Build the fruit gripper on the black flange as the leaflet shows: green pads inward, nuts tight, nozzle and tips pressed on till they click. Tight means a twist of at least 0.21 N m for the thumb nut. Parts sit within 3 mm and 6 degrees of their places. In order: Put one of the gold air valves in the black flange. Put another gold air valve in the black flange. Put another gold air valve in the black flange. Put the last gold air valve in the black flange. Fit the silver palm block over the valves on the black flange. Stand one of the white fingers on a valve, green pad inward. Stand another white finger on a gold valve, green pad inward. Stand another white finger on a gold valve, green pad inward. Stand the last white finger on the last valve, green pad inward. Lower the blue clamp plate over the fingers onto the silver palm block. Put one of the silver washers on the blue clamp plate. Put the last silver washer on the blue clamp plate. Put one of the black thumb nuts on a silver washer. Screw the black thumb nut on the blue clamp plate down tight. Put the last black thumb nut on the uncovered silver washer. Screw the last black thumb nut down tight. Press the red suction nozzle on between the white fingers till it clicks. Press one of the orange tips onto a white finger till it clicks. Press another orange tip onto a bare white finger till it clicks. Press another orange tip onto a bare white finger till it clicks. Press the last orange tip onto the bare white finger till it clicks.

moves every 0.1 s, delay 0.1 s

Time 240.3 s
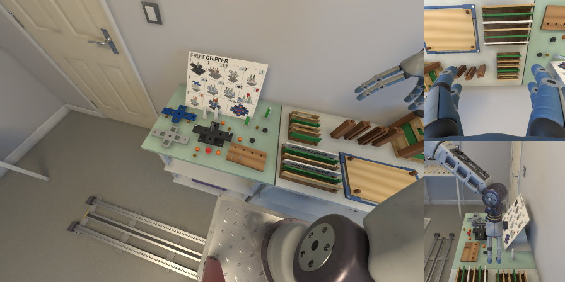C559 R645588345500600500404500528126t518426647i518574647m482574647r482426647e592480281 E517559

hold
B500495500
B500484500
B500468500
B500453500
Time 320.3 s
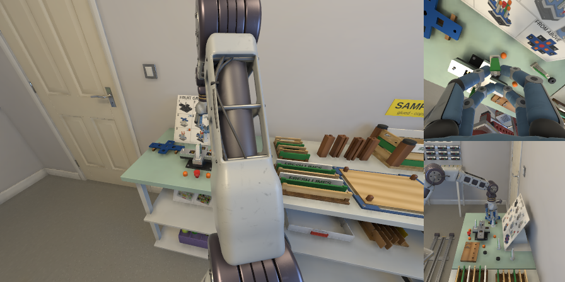C531 R494588420499600500587501549013t518488646i518516646m482506645r482495646e509490332 E448531

R511498472500463500500
R511498473500464500500
R510498474500465500500
R509499477499468500500
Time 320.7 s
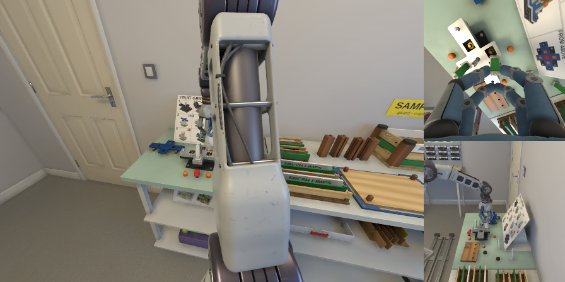C531 R498587410500600500556500583013t518488646i518516646m482506645r482495646e511485324 E448531

R507500480499474500500
R505503486500482500500
R503507493500490500500
R501509498
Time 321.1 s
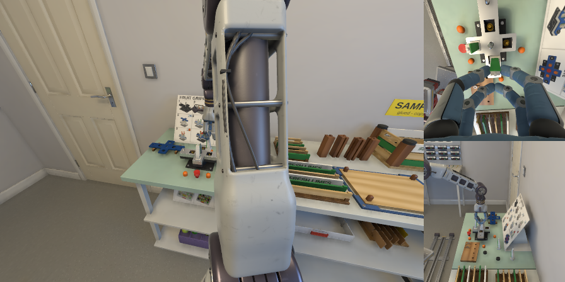C531 R502587402500600500520500598013t518488646i518516646m482506645r482495646e513482318 E448531

hold
hold
hold
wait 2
R499503499499500498500
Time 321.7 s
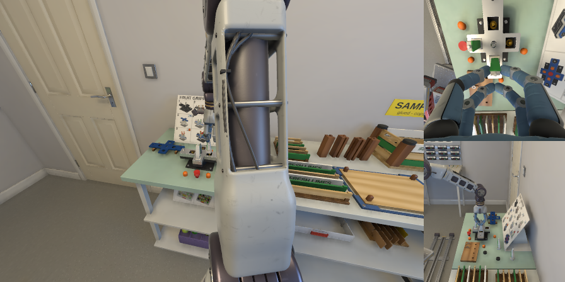C531 R502589402500600500519500598013t518488646i518516646m482506645r482495646e513482318 E448531

R498506499499500496500
R498508500
R499507500
hold
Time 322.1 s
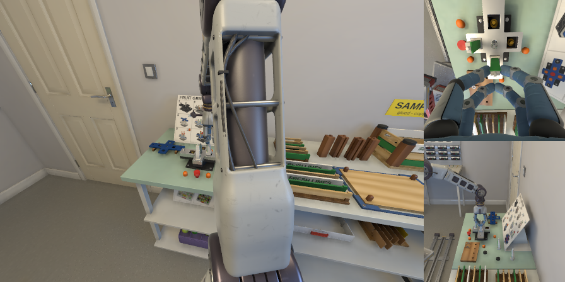C531 R501592401503600499519501598013t518488646i518516646m482506645r482495646e511483320 E448531

hold
hold
R500503500
R500506500
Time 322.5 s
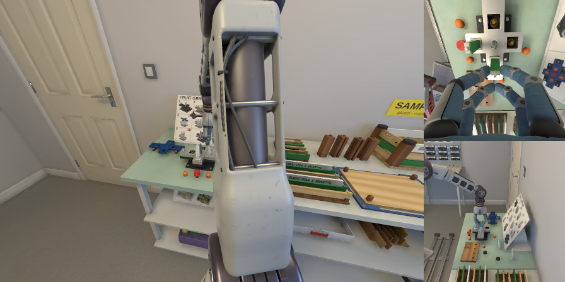C531 R501592401503600499519501598013t518488646i518516646m482506645r482495646e511483320 E448531

R500506500
R500504500
R500502500
hold
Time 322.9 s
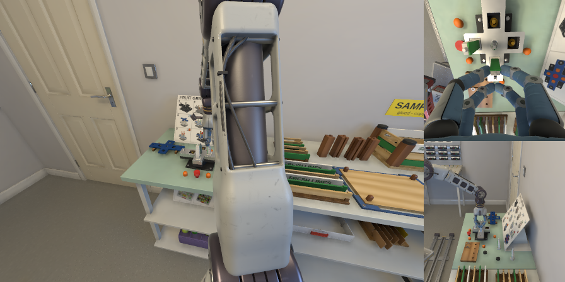C531 R501595401503600499519501598013t518488646i518516646m482506645r482495646e511484321 E448531

hold
R500500500t500510496i500484494m500487494r500513494
Rt500503499i500494498m500495498r500505498
Rt500499500i500501500m500501500r500499500
hold
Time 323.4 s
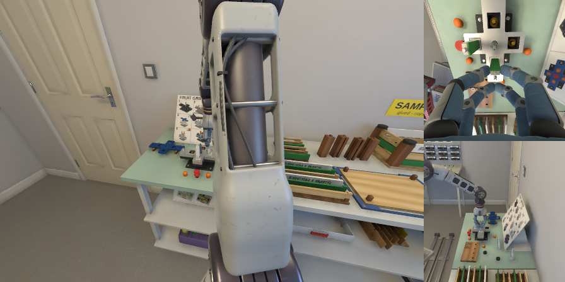C531 R501595401503600499519501598015t518486647i518517646m482507646r482494646e511484321 E448531

Ri500501500m500501500
Rt500500499i500501500r500499500
Rt500497500i500503500m500502500r500498500
Rt500493500i500507500m500508500r500491500
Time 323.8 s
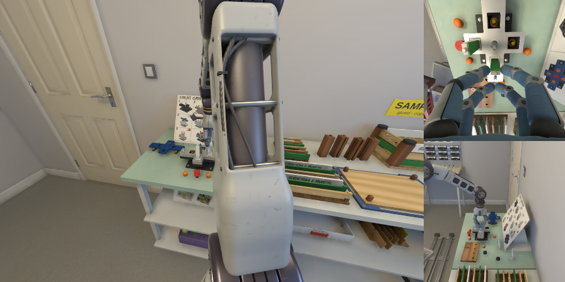C531 R501595401503600499519501598018t518485646i518519647m482508646r482493646e511484321 E448531

Ri500506500m500511500r500488500
Rt500497500i500503500
hold
Ri500498500
